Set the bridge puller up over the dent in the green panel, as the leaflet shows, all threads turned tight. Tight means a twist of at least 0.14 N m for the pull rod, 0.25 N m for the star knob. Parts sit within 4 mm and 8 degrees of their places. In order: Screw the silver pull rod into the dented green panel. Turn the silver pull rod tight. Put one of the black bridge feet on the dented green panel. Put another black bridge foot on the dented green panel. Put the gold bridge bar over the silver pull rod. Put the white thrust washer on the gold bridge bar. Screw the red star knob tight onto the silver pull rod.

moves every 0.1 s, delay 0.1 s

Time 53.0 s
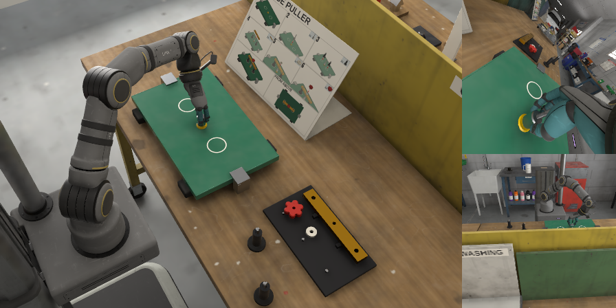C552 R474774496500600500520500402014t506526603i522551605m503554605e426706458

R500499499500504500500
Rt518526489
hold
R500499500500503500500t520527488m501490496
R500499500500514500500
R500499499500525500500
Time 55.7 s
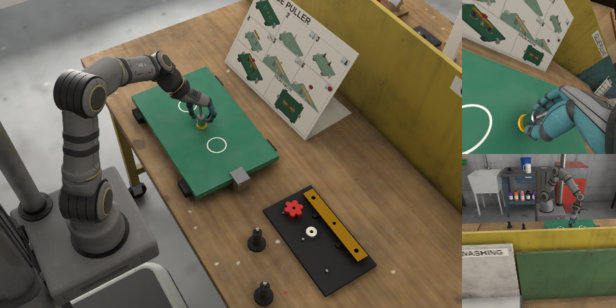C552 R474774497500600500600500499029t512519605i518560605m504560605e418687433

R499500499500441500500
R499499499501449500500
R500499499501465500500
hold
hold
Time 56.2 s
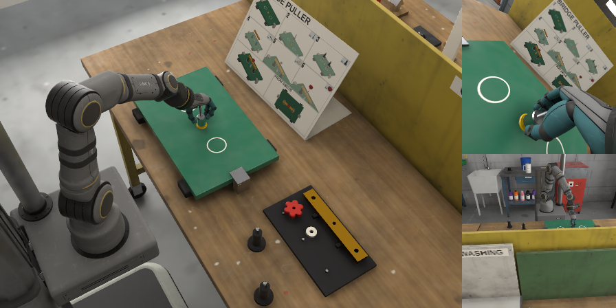C552 R473774496500600500582500557029t512519605i518560605m504560605e418685423

hold
R501499500
hold
hold
Rt501505500i500497500m500497500
Rt501507500i500495500m500494500
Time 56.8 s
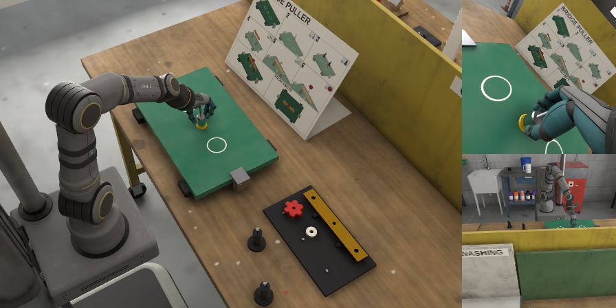C552 R473774496500600500581500558029t512519605i518560605m504560605e418685423

Ri500495500
R501500500500501500500t500506500i500495500m500499500
R501500499500502500500t500506498i499497499m500497499
R501500499500505500500t501517494i499491497m500493497
R501500499500518500500t502521492i499488496m500491497
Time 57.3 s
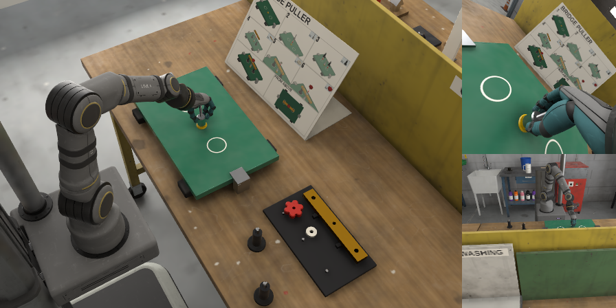C552 R474774496500600500582500558019t513524605i518555605m504557606e418685423

R501500500500532500500
R502500500500544500500i499488496m500491497
R502499499500548499500t504522492i499486495m500489496
R502499499500538499500t506525490i499485494m501488495
Rt509527488i499485494m501487495
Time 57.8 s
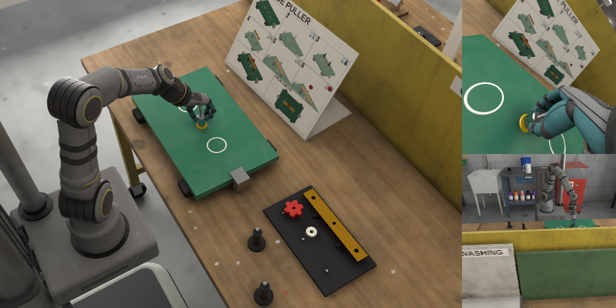C552 R473774497500600500598500519017t507526604i519553605m503557606e418686430

Rt512527488i498486495
Rt513527488
Rt514527488
hold
R501499496500503500500t515527488m499486494
R502499496500512501500
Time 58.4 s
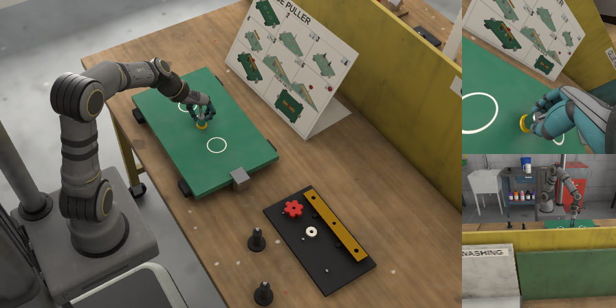C552 R474774497501600500600499505016t506526604i519551605m504557606e418687432

R502499496500522501500t517528488
R502499496500530501500
R502499497500533500500
R501500497499526500500t516528487i497485494
Rt509526488
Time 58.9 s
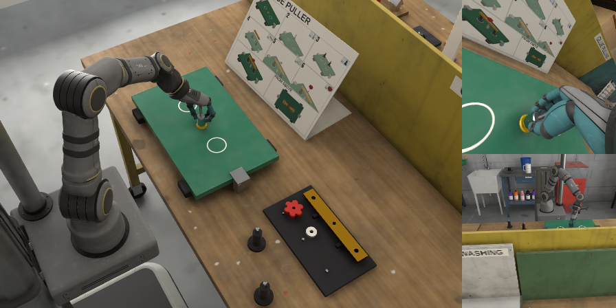C552 R474774498500600501598500478010t519531603i519550604m502557605e418690438

R498499495t494513493m502490496
Rt493506497i499490495
hold
hold
Rt496506497
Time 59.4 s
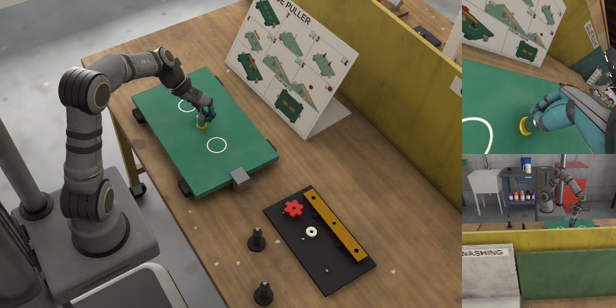C552 R475774498501600500595499468000t523544598i517548603m504554605e419691440

R496498495t494497501i500496498m500496498
R496497495t492481505i500508501m500505500
R496495495t490471506i500516502m500511500
R496488495t490469506i500517501m500511500
R496481496500500501500t489467505i500511501
R499469498t489477501i500504500
R501458499500500500500t496495500
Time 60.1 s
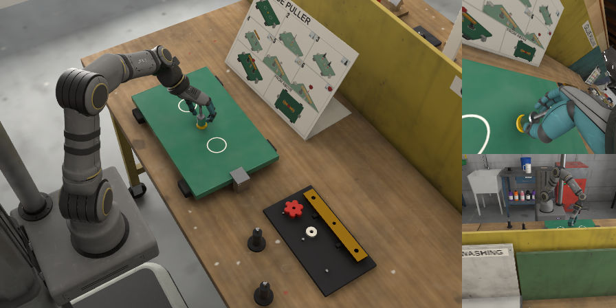C552 R474770496500600500595500468042t514512604i518566605m504566605e418689437

R503450496500500497500t500503500
R504446490499501494500t502506500
R509455479498502488500
R515468466497504483500t501502500
R527481455496507480500
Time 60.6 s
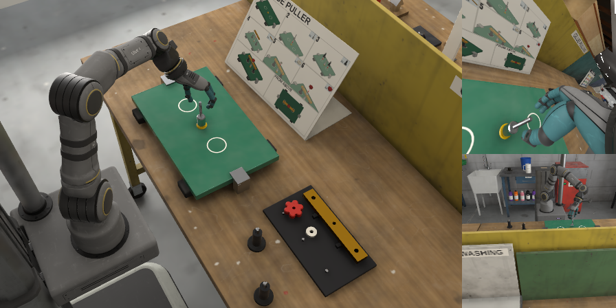C552 R475753493507600499594493467042t513511604i518566605m504566605e416686429

R537489449496510481500
R545494445496512487500
R548496442496513492500
R547499439496514497500
R545500436497514499500
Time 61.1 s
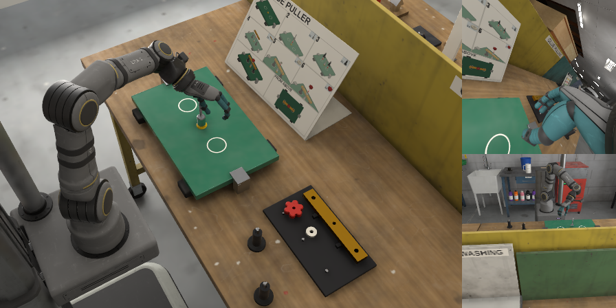C552 R490749474525596492586474456042t513512604i518566605m504566605e417684423

R542502433497514500500
R538503432498514501500
R534505430498514501500
R530506428498515501500
R526508426499515501500
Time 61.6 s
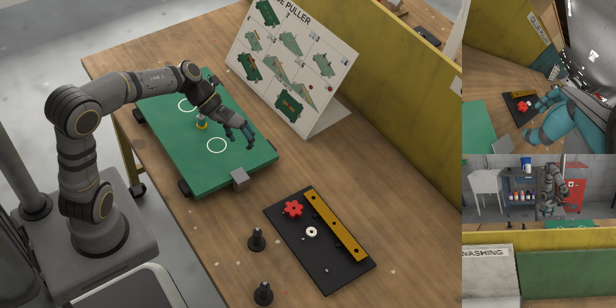C552 R505750449523596484577473442042t513512604i518566605m504566605e419684419

R522510426499516501500
R517513426500516501500
R513516428500517501500
R508519433500517501500
R505522440500516501500
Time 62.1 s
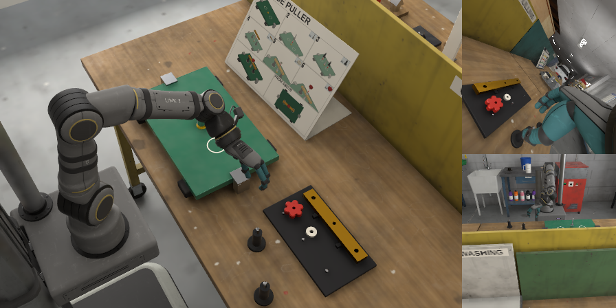C552 R512754422517596480563473427042t513512604i518566605m504566605e421684417

R502525451499514500500
R501525462499512499500
R500519476
R500512487
hold
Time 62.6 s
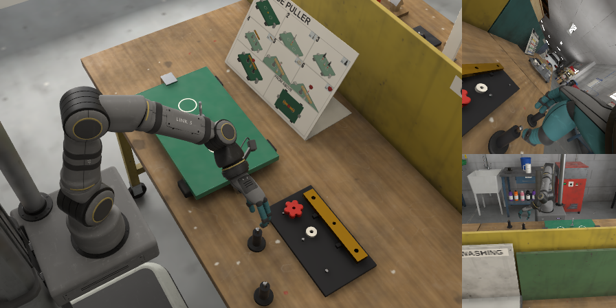C552 R512763405514596477551473418042t513512604i518566605m504566605e425685419

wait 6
R501500501
hold
hold
hold
hold
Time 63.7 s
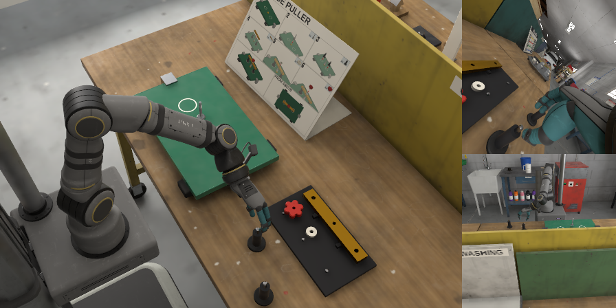C552 R512764405514596476550472418042t513512604i518566605m504566605e425685420

R501508499
R501517499e506504514
R501528499e511507520
R500534500
R500535500
R500533500
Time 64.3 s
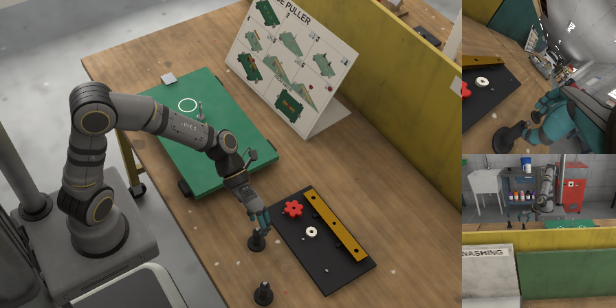C552 R512772405514596476550472418042t513512604i518566605m504566605e429687426

R500528500
R500522500
R500515500
hold
hold
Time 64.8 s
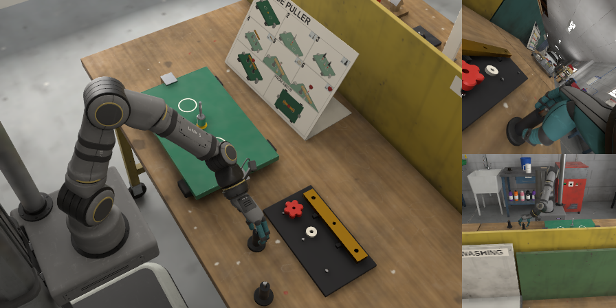C552 R512781405514596476550472418042t513512604i518566605m504566605e433690432

hold
hold
Rt500502500i500497500m500498500
Rt500505500i500495500m500496500
Rm500496500
Rt500504500i500495500m500496500
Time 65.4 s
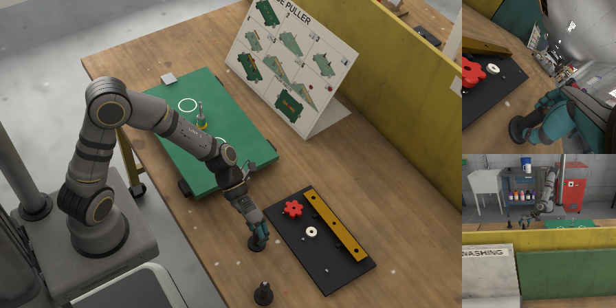C552 R512781405514596476550472418036t513515604i518562605m504564605e433690432

Rt500504500i500496500m500496500
Ri500496500m500496500
Rt500503500i500496500m500496500
Rt500503500i500496500m500496500
Rt500503500i500498500m500496500
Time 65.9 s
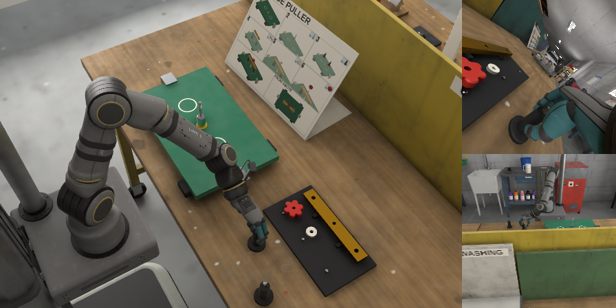C552 R512781405514596476550472418025t513520604i518557605m504558605e433690432

Rt500504500i500501500m500496500
Rm500496500
Rt500501500i500498500m499500500
Rt500504499i500495499m500499499
Rt500508498i500493499m500497499
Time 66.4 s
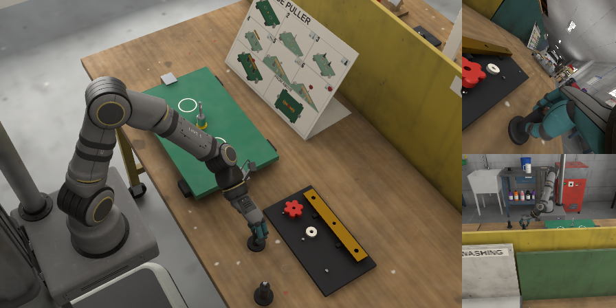C552 R512781405514596476550472418021t513522604i518555605m503555605e433690432

R501498500
R501492500
R501483501m500497499
R501473504500499500500
R500464508500498500500
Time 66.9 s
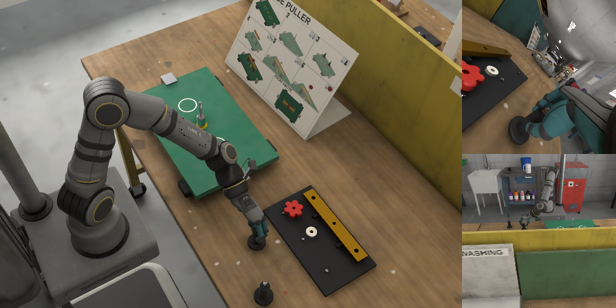C552 R512778405514596477550473418019t513523604i518554605m503555605e431689429

R500456514500495501500
R500450521501493501500t500509498i500495498m500496499
R500446530501491502500t500510498i500494498
R499445539501489502500
R497447548501486502500
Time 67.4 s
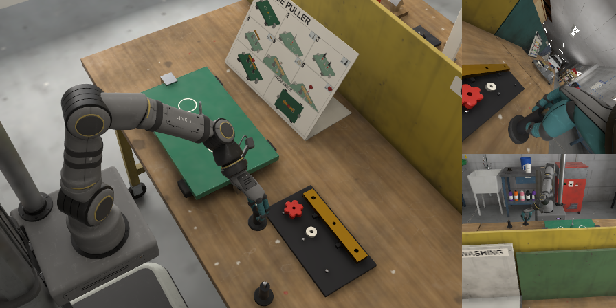C552 R512760414515597479558474423019t513523604i518553605m503554605e423685419

R494451555501485502500t501510497
R490456560501483502500
R487462564501483503500
R483467566501482503500
R480472568501482502500
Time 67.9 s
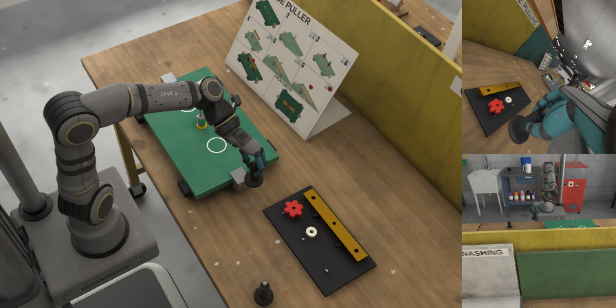C552 R509744436516597483573477436019t513523604i518554605m503554605e419683414

R475478568501482502500
R471482568501481502500
R467487567501481502500
R464490566501481501500
R460495564501481501500
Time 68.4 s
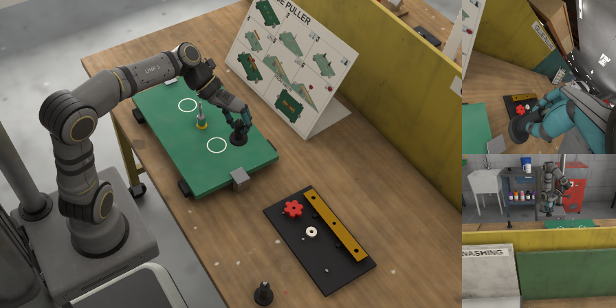C552 R498737461518598488587479455019t513523604i518554605m503554605e417683416

R456498562501480501500
R452503559501479501500
R450507556502479501500
R450513555501479500500
R453518555501479500500
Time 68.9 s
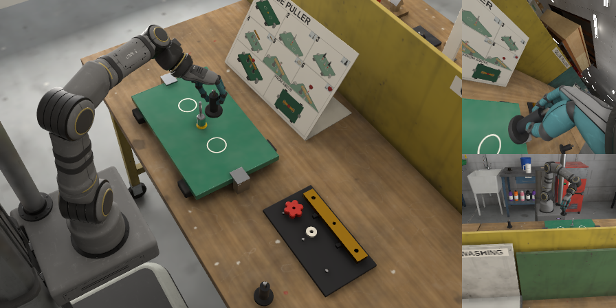C552 R481738484520598494596480479019t513523604i518554605m503554605e415684418

R458525557501479500500
R465531558501480500500
R470536555501481500500
R475540551501483500500i499494499m501496498
R480542543501486500500e495510533
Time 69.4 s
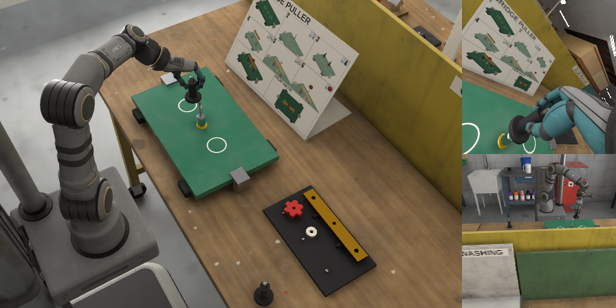C552 R467749505521598500598479504019t513523604i518554605m503554605e415686428

R484542535501488500500
R489539526501491499500
R492533518
R496523510501496500500
hold
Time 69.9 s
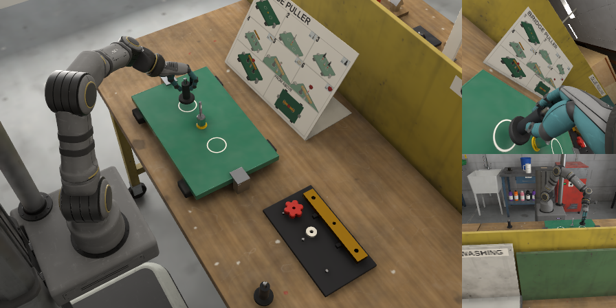C552 R462763515522598503596478514019t513523604i518553605m504554605e413689438

R500505501
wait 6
R501499499
hold
hold
R502507499502500499500
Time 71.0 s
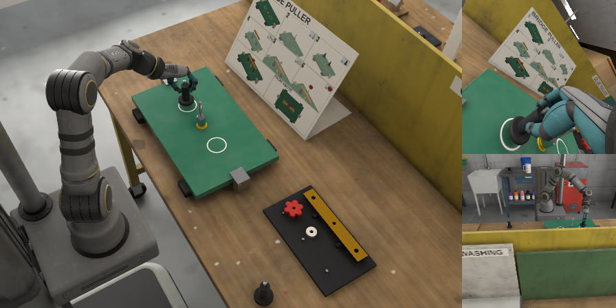C552 R462765516521598503596479516019t513523604i518553605m504554605e413689438

R502514499504500498500
R502518499
R501516499
R501511499
hold
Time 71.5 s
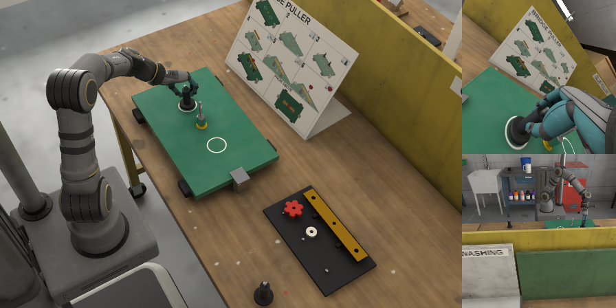C552 R463770516523597507596476515019t513523604i518553605m504554605e413690440

hold
Rt502511498
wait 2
Rt501505499i500497499m500498499
R501499499t499500500i500499500m500499500
Rt500499500i500501500m500501500
R501497500t500498500i500502500m500502500
R501490500t500498500i500502500m500502500
R501480499t500497500i500503500m500503500
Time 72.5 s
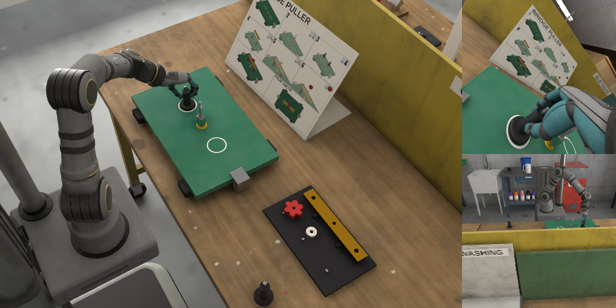C552 R463770516523597507596476515023t513520605i518556606m504556605e413690440

R502467498t500492500i500510500m500508500
R503458494500501500500m500509500
R509455484499506499500
R518456472499511498500
R532462463499517497500
